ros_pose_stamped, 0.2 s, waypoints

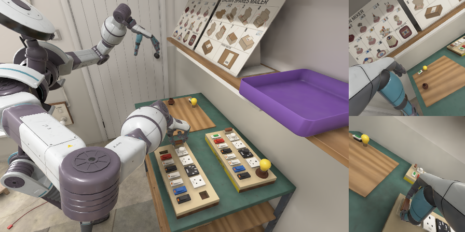R 655 -196 80, -2 5 -100, 100 3 -2, 22, tips 22 28 153, 23 84 155, 9 56 79. L 610 331 411, 0 0 -100, -100 0 0, 119, tips 22 14 152, 30 -130 154, 6 -130 154. Base. Camera 431 -898 727, 23 80 -55, 96 -29 -2
right_pose: {position: {x: 0.6551, y: -0.1957, z: 0.0803}, orientation: {x: -0.696, y: -0.717, z: -0.010, w: 0.023}}
right_gripper: {position: 0.0218}
right_thumb: {thumb_x: 0.0221, thumb_y: 0.0280, thumb_z: 0.1530}
right_index: {index_x: 0.0226, index_y: 0.0843, index_z: 0.1548}
right_middle: {middle_x: 0.0089, middle_y: 0.0560, middle_z: 0.0786}
left_pose: {position: {x: 0.6100, y: 0.3312, z: 0.4114}, orientation: {x: 0.707, y: -0.707, z: 0.001, w: 0.001}}
left_gripper: {position: 0.1190}
left_thumb: {thumb_x: 0.0215, thumb_y: 0.0137, thumb_z: 0.1519}
left_index: {index_x: 0.0299, index_y: -0.1296, index_z: 0.1536}
left_middle: {middle_x: 0.0058, middle_y: -0.1301, middle_z: 0.1545}
base: {forward: 0.0000, left: 0.0000, turn_left: 0.000}

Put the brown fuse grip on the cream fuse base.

right_pose: {position: {x: 0.6538, y: -0.1936, z: 0.0789}, orientation: {x: -0.696, y: -0.718, z: -0.003, w: -0.001}}
right_gripper: {position: 0.0063}
right_thumb: {thumb_x: 0.0231, thumb_y: 0.0481, thumb_z: 0.1485}
right_index: {index_x: 0.0251, index_y: 0.0646, index_z: 0.1498}
right_middle: {middle_x: 0.0089, middle_y: 0.0560, middle_z: 0.0785}
left_pose: {position: {x: 0.6098, y: 0.3301, z: 0.4121}, orientation: {x: 0.707, y: -0.707, z: 0.001, w: 0.001}}
base: {forward: 0.0001, left: 0.0000, turn_left: 0.000}
